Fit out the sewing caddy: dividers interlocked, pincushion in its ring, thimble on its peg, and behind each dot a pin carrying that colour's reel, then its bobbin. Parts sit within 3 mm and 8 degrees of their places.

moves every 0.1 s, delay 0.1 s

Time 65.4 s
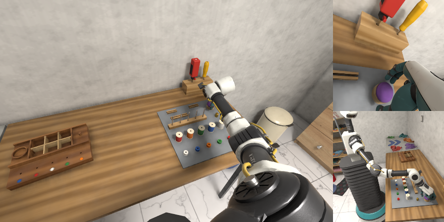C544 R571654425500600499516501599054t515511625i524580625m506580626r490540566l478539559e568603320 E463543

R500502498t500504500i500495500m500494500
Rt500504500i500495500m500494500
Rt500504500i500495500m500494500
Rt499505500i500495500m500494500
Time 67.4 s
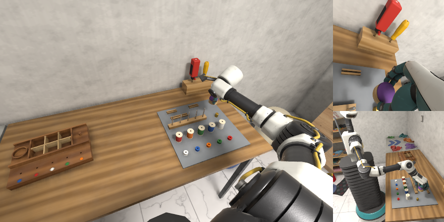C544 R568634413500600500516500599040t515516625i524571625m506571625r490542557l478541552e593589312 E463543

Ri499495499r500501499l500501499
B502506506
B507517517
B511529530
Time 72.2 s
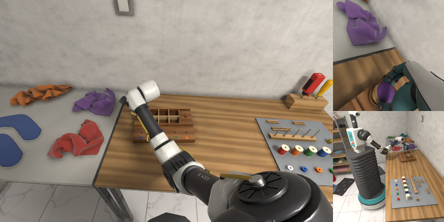C544 R473645397500600501454499589039t516517624i524572625m506571626r490543556l478542551e517620307 E463543

hold
R501500499
R501502500
R501503500
R501502499
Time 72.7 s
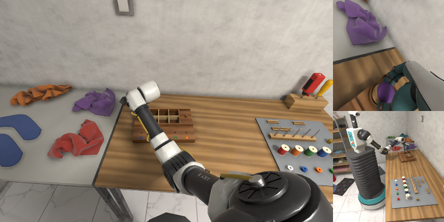C544 R473646398500600501454499589040t516517624i524572625m506571626r490543556l478542551e517620307 E463543

R500502499
R500502499
R499502499
R500503498t499512498i500494499
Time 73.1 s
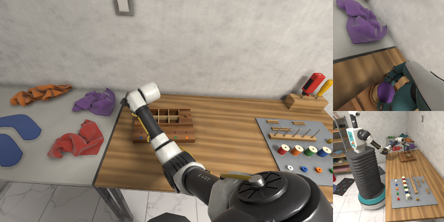C544 R473647398500600500454499589040t516517624i524572625m506571626r490543556l478542551e517620307 E463543

R500503498
R500503499
R500502499
hold
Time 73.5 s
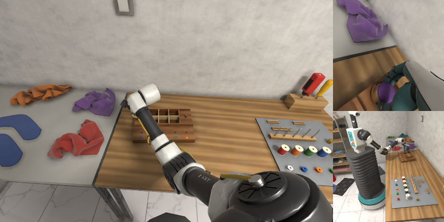C544 R473649398500600501454499589039t515517624i524571625m506571626r490543556l478542551e518621306 E463543

hold
Rt500509499i499496499m500495498
R500498499t500503500i500499500m500498500
R500497499t500499500i500501500m500501500
R500496499t500497500i500503500m500503500
R500494499t500495500i500505500m500505500
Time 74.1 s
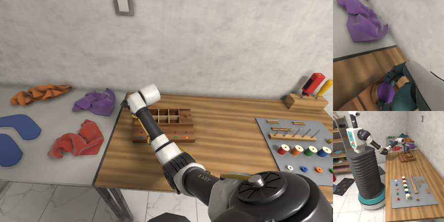C544 R473649398500600501454499589042t515515624i525572625m506572626r490543556l478542551e517621306 E463543

R500491498t500490500i500512500m500514499r500498503l500498503
R500484498t500495500m500511499r500499503l501497505
R499479499t500499500i499506500r500498506l500499503
R499479499m500501500r500499504l501499505
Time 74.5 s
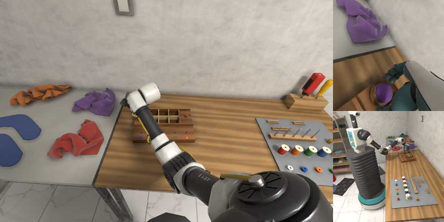C544 R473646398500600501454499589061t515507625i525583625m506584625r490542558l478540554e517620307 E463543

R500483498
R500489499r500500502l501499504
R500494499r500500502
Rr500500502l500500501
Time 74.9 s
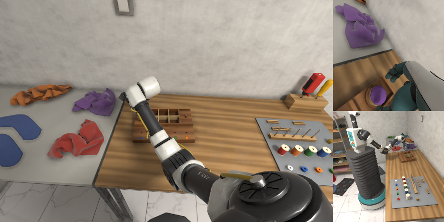C544 R473640398499600501454499589061t515509625i524585625m506585625r490541563l479539559e517619308 E463543

Rr500500502
hold
B499498497
B496493489
B492485477
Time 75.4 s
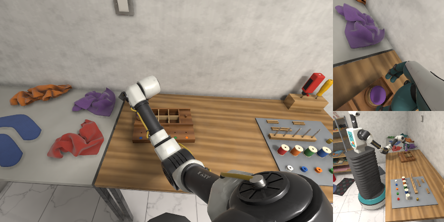C544 R473640398500600501454499589061t515509625i524585625m506585625r490541566l479539560e517619308 E463543

B487477465
B483470455
B480466448
B478463443
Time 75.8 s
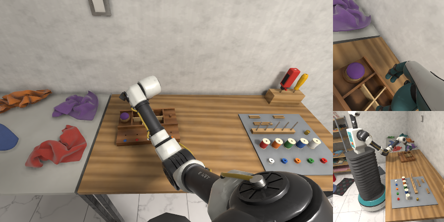C544 R474640398500600501454499589061t515509625i524585625m506585625r490541566l479539560e518619308 E463543

B477462440
B478463441
B479464444
B481468451
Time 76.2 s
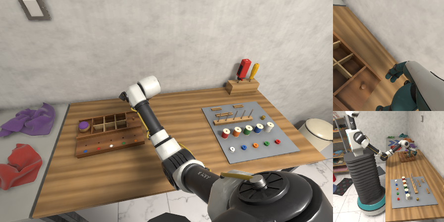C544 R473640397499600500454499589061t515509625i524585625m506585625r490541566l479539560e516619308 E463543

B484473458
B489480469
B494488482
hold
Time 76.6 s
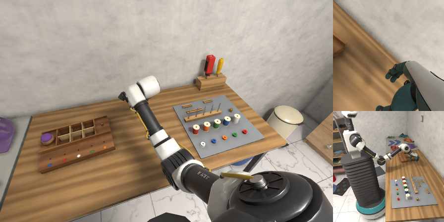C544 R472640397499600501454499589061t515509625i524585625m506585625r490541566l479539560e514619308 E463543

hold
hold
hold
hold
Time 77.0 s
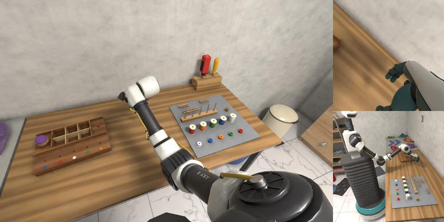C544 R473640398500600501454499589061t515509625i524585625m506585625r490541566l479539560e516619308 E463543

hold
hold
hold
R509494500500502500500t500502500i500498500m500498500
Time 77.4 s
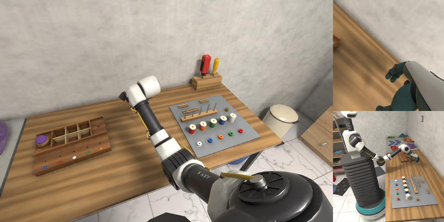C544 R473640398499600501454499589061t515509625i524585625m506585625r490541566l479539560e516619308 E463543

R522491503500505500500t500506500i500493500m500492500
R536490505500508500500t500505500i500498500m500498500
R545492506500509500500i500496500m500496500
R551494507500510500500t500504500i500495500m500495500
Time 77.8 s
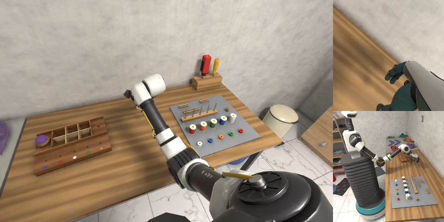C544 R481638399500600500460499592052t515513625i524580625m506580625r490541566l479539560e523619310 E463543

R554494508500511500500
R553495508500512500500t499504500i500495500m500496500
R554496508500512500500t500501500i500499500m500499500
R553497508500512499500t500505499i500497499m500497499r500500499l500500499
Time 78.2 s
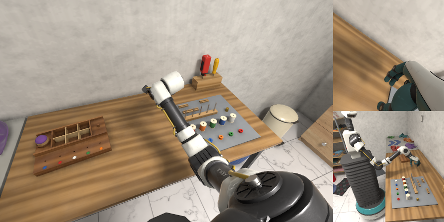C544 R503636403499600501475499597043t515517625i524575626m506575625r490541566l479539560e540619312 E463543

R554496508500512499500t500502500i500499500m500499500r500499500l501500500
R553496508500511500500t500503500i500498500m500498500
R554496508500511500500t499500500i500501500m500501500r500500501
R554496508500512500500i500501500
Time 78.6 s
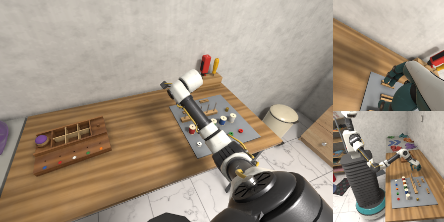C544 R525635407500600500491500600037t515520624i524573625m506573625r490540566l479539559e560614313 E463543

R554496508500512500500t500499500m500501500
R554496508500512500500
R553496508500511500500
R553497508500511500500
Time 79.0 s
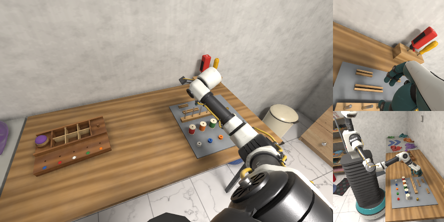C544 R547635411500600500508500600038t515520624i524574625m506574625r490540566l479539560e577604313 E463543

R554498508500512499500
R554501508501512499500
R553504508501512500500
R552509508500511500500
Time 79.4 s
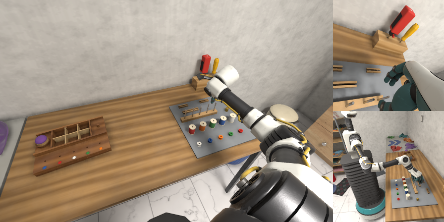C544 R569635415500600500524500597039t515520624i524574625m506574625r490540566l479539560e588593313 E463543

R549515507500511500500
R539523506500509499500
R529528504500506499500
R515527501500503499500
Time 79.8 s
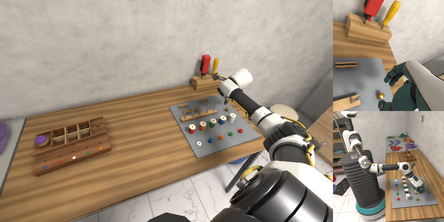C544 R589641418500600500539500592039t515520624i524574625m506574625r490540566l479539560e588593314 E463543

R506520499
R500511498501501499500
hold
hold
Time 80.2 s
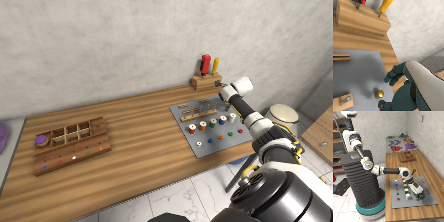C544 R593651419500600500541500591039t515520624i524574625m506574625r490540566l479539560e583597315 E463543

hold
R499506498t500505500i500495500m500495500
R499513498
R499515498t500505500i500495500m500495500
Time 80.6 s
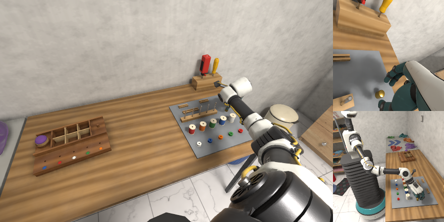C544 R593652419500600500542500591036t515521624i524572625m506573625r490540566l479539560e582598315 E463543

R499511498t500504500i500495500m500495500
Rt500504500i500495500m500495500
R499500498t500504500i500495500m500495500
Rt500504500i500495500m500495500
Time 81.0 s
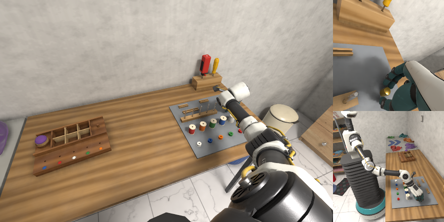C544 R593657419500600500542500591023t515527624i524565625m506566625r490540566l479539560e579601315 E463543

Rt500504500i500495500m500495500
Rt500504500i500495500m500495500
Rt500504500i500495500m500495500
Rt500499500i500495500m500500499
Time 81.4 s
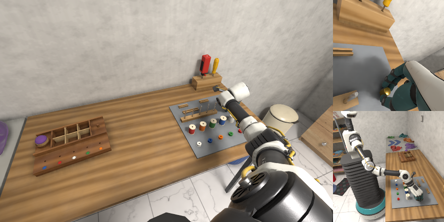C544 R593657419500600500542500591013t515531624i524559626m506560625r490540566l479539560e579601315 E463543

Rt500504499i500499499m500499499
Rt500509497i499498498m500497498r500500498l500501498
R500494498t501509498i499499499m500497499r500500497l500500497
R500487498i499497499m500496499r500500497
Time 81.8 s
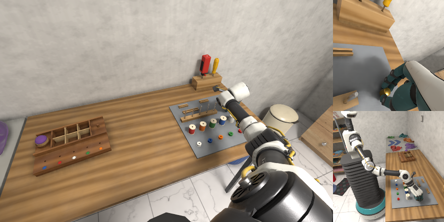C544 R593657419500600500542500591011t515532624i524558625m506559625r490540566l479539559e579601315 E463543

R500475499t501507498i499496499r500500497l500500497
R500463499r500500497
R495454497500498501500t500508498r500500497l501501498
R485449495500496501500m499495498r500500497l501501498
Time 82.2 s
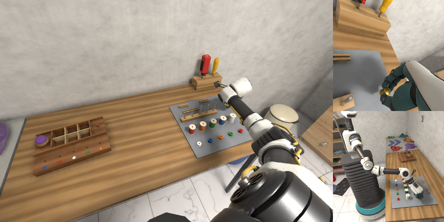C544 R593649419500600501542499591011t516533624i524558625m507559625r490540561l479539555e584597314 E463543

R471453492500494500500t500509498l500501498
R457464488499491500500t501510497i499495498r500501497l500500498
R447477486499488500500m500495497l500501498
R442488486500487500500
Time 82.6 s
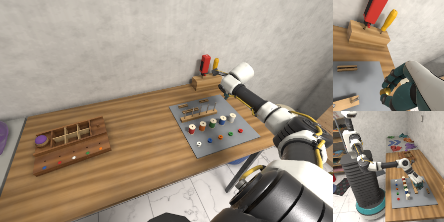C544 R583632417500600501534499594010t515533624i523558625m506559625r491540558l479540553e593585313 E463543

R441495486500487501500t500510497r499501499l500501499
R441500486500488501500
R442502486500488500500
R441504486500487500500r500502499
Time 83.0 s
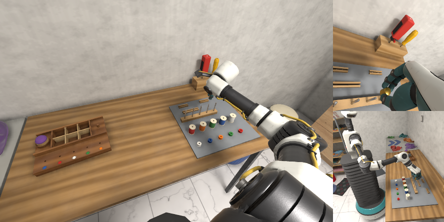C544 R559629411500600501517499599010t516533624i523558625m506558625r490542556l479542551e590592313 E463543

R441504486500487500500
R441504486500487500500
R441504486500487500500
R442504486500487500500
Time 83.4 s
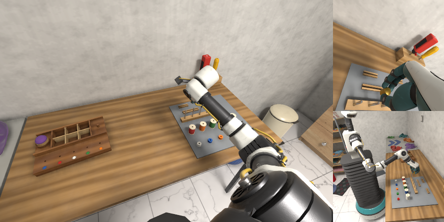C544 R536631406500600501499499600010t515533624i523558625m506558625r490543556l478542551e573608313 E463543

R442505486500487500500
R442504486500488500500
R442504486500488500500
R442504486500487501500
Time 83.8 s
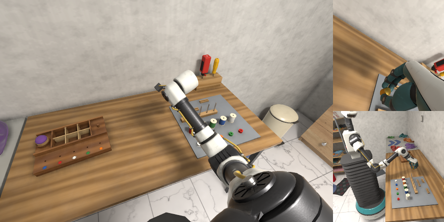C544 R512634400500600501481499598010t515533624i523558625m506558625r490543556l478542551e551619311 E463543

R442504486500487501500
R443504486500487500500
R443504486501488500500
R443504486501488500500
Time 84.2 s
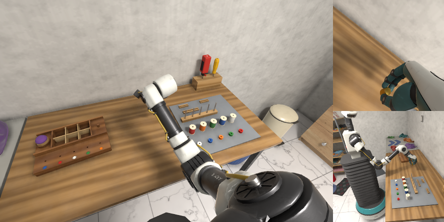C544 R488636395500600500463500593010t515533624i523558625m506558625r490543556l478542551e529622308 E463543

R442504486501487500500
R442504486500487500500
R442504485500488501500
R442504485500488501500
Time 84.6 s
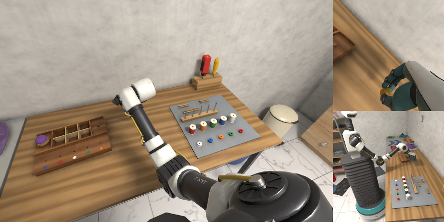C544 R465639390500600501447499585010t515533624i523558625m506558625r490543556l478542551e511620303 E463543

R443504486501487500500
R443504486501487500500
R445504486501488501500
R450504487500490501500
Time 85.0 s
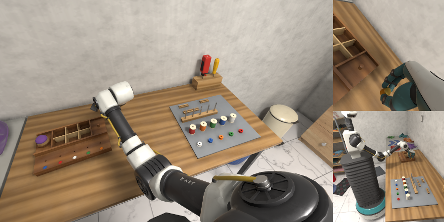C544 R441641384500600501433499574010t515533624i523558625m506558625r490543556l478542551e496614300 E463543

R460504490500491501500
R470503492500493500500
R482502495501496500500
hold
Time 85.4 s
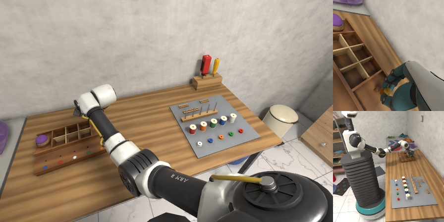C544 R424644380499600500424499564010t515533624i523558625m506558625r490543556l478542551e488607301 E463543

R499499498
hold
hold
R500501499
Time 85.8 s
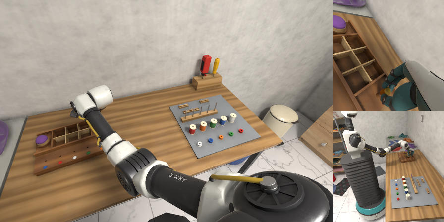C544 R422644380499600501423499563010t515533624i523558625m506558625r490543556l478542551e487606300 E463543

R500504499
R500506499t499510497
R500506499
R500507499
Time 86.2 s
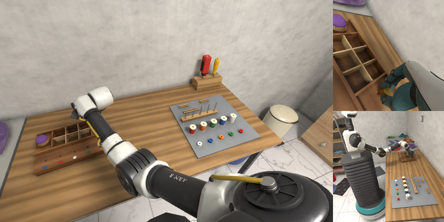C544 R422646380499600501423498564010t515533624i523558625m506559625r490543556l478542551e487606300 E463543

R500507499
R500507498
R500506498
R500504498
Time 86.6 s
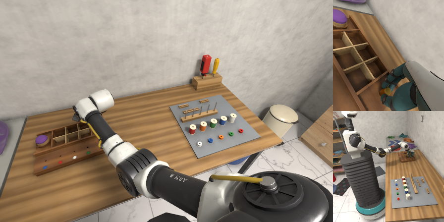C544 R422649380499600501423499564010t515533624i523558625m506559625r490543556l478542551e487607300 E463543

R500501499
R500500499
hold
hold
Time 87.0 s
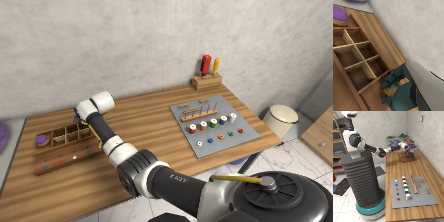C544 R422651380499600501423498564010t515533624i523558625m506559625r490543556l478542551e488607300 E463543

R500498499t500505498i500498499m500497499
R500497499t500499500i500500501m500499500
Rt500498500i500502500m500502500
R500496498t500496500i500504500m500504500
R500493498t500492500i500511500m500510500r500499502l500499501
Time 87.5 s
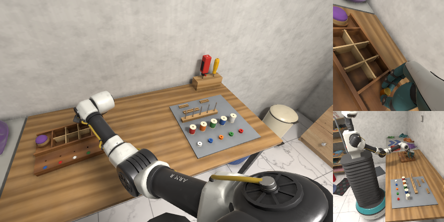C544 R422651380499600501423499564013t515531624i524559626m506560625r490543556l478542551e488607300 E463543

R500490498r500496503l501497503
R500486499r500499505l500498505
R500484499r500499503l500499503
R500488499r500501505l500500502
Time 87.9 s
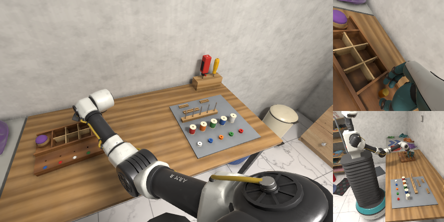C544 R422648380499600501423498564030t514524624i524569626m506569625r490540559l479539554e487607300 E463543

Rl501500502
hold
Rr500500502l500500502
Rl500500502
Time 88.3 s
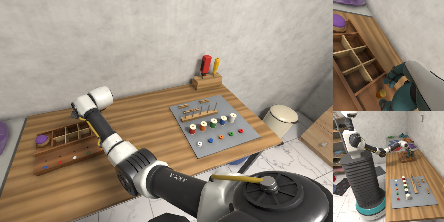C544 R422645380499600501423499564031t514523624i524570626m506569625r490541565l479539558e487606300 E463543

Ri500502500
Rt501492502i499511502m500493496
Rt500479502i496523502m499479478
Rt500471499i494528499m499477463r500499501
Rt500474497i494523496m501485460
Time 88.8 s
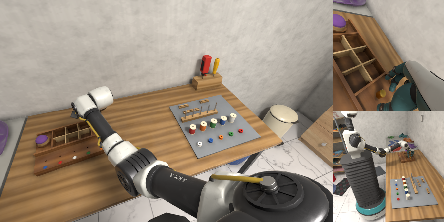C544 R422645380499600501423498564047t515508627i521588628m505553609r490541565l479539559e487606300 E463543

Ri495512496m501494476l500500501
Rm501499489
Rm500500495
hold
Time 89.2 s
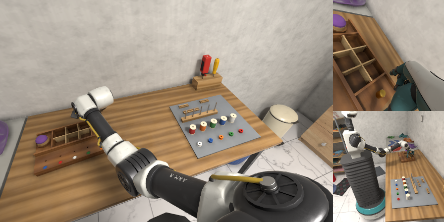C544 R422645380499600501423498564070t515488623i515602625m506543576r490540566l478539560e487606300 E463543

hold
R511496501500502500500t500513501i500492500
R523495504500505500500t501516500i500488500
R537495507500507500500t500514497i500489498
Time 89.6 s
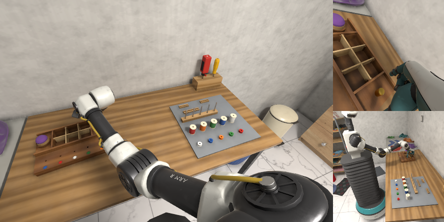C544 R425644381499600501424498565059t515496624i515596626m506543574r490540566l478539560e488607300 E463543

R545496508500509500500t500510492i500489488
R551496510499510500500t501512484i501488483
R553496510499510500500t501511486i501490486
R554496511500511499500t500511491i501490494
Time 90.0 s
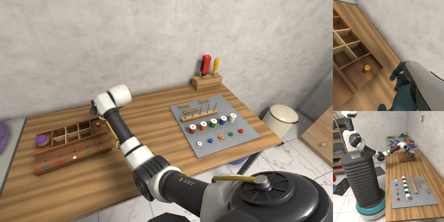C544 R444643385499600501433498574033t517513612i516579611m506543574r490540566l478539560e497615300 E463543

R554497511500511499500t500510497i501490499
R554497511500511499500t501512499i501488500
R554497511500510500500i501495500
R554497511499510500500i501494500
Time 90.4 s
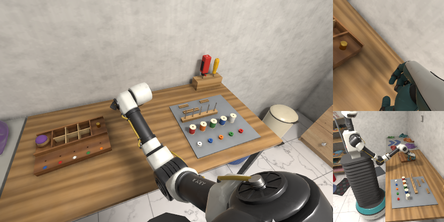C544 R466643390499600501445499584013t517527606i517566608m506543574r490540566l478539560e511621302 E463543

R555497511499511500500t501504500
R554497511500511500500t499495500i500497499r500500499l501500499
R555497511500511499500t500499499i501495498m500500498r500500497l501501498
R554496511500511499500t500500499i500499500m501500500r499500500l501500500
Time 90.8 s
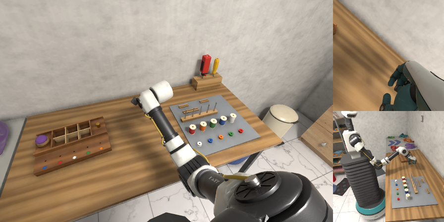C544 R488642395499600501459499591009t517528606i518562608m506543574r490540566l479539559e529624306 E463543

R554497511500511500500i500498499m501500500r499500500l500500501
R554497511500511500500t500503501i499502501m500500501r500500501
R554497511500510500500t500501500i500500499
R554496511500511500500t500502501i500502501
